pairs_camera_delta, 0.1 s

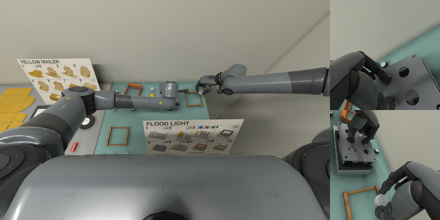R 227 -118 686, 1 47 88, -72 -61 33, 10, tips 16 29 124, 25 66 124, 6 45 64, -14 43 56. L 12 -100 731, -2 46 89, 24 87 -44, 10, tips 17 -28 124, 25 -64 125, 6 -44 66, -13 -42 59. Base. Head 0 62. Camera 687, 0 -47 -88

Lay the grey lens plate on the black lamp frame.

R: position x=+0 y=+0 z=+0 grip=-10 thumb thumb_x=+2 thumb_y=+11 thumb_z=-3 index index_x=-1 index_y=-11 index_z=-3 middle middle_x=+0 middle_y=+0 middle_z=+0 ring ring_x=+0 ring_y=+0 ring_z=+0 | L: position x=+0 y=+3 z=+4 rotation rx=+0.0 ry=+0.0 rz=-0.1 grip=-10 thumb thumb_x=+1 thumb_y=-7 thumb_z=-2 index index_x=+0 index_y=+6 index_z=-2 middle middle_x=+0 middle_y=+0 middle_z=+0 ring ring_x=+0 ring_y=+0 ring_z=+0 | base forward=+0 left=+0 turn_left=+0.0 | head pan=+0.0 tilt=-0.1
